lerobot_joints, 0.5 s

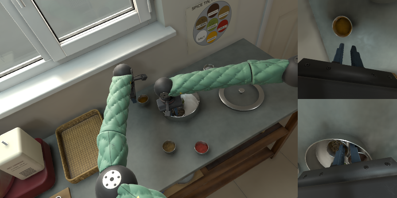R joints 86 1 -94 65 -94 90 -100, 868 203 861, -2 -10 -99, 27 96 -10, 17. L joints 91 36 -97 61 -87 79 -83, 1030 344 908, 9 -3 -100, -95 31 -10, 20. Torso joints 611. Camera 304 422 1744, 63 -13 -77, -42 -89 -19
{"right_j1.pos": 86.3, "right_j2.pos": 0.6, "right_j3.pos": -93.6, "right_j4.pos": 64.7, "right_j5.pos": -93.6, "right_j6.pos": 90.5, "right_j7.pos": -100.2, "right_grip.pos": 15, "left_j1.pos": 91.5, "left_j2.pos": 35.5, "left_j3.pos": -97.1, "left_j4.pos": 61.1, "left_j5.pos": -87.1, "left_j6.pos": 79.1, "left_j7.pos": -82.7, "left_grip.pos": 18, "t1.pos": 611.1}

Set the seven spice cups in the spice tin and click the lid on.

{"right_j1.pos": 88.5, "right_j2.pos": 1.7, "right_j3.pos": -92.1, "right_j4.pos": 67.0, "right_j5.pos": -92.1, "right_j6.pos": 92.2, "right_j7.pos": -98.9, "right_grip.pos": 18, "left_j1.pos": 91.3, "left_j2.pos": 35.3, "left_j3.pos": -97.1, "left_j4.pos": 62.3, "left_j5.pos": -87.4, "left_j6.pos": 78.8, "left_j7.pos": -81.3, "left_grip.pos": 18, "t1.pos": 611.1}
